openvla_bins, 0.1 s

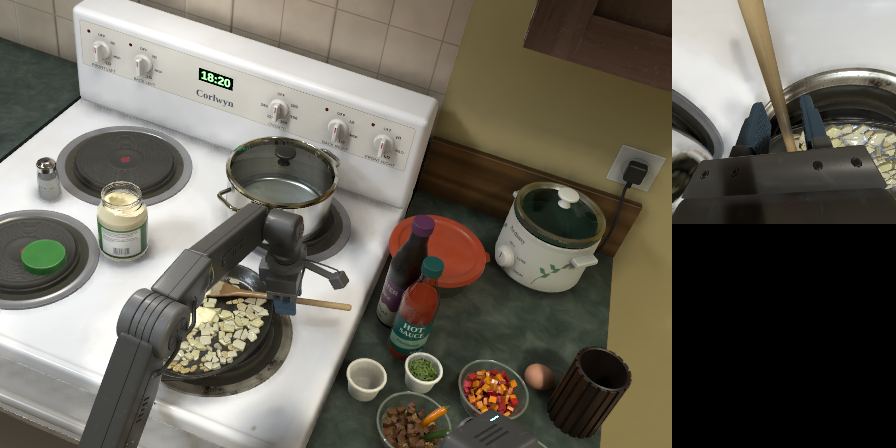R -88 138 1347, -1 71 70, -18 69 -70, 37. Camera 1060, 16 -73 -66

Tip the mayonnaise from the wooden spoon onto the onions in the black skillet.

128 128 128 128 128 128 99
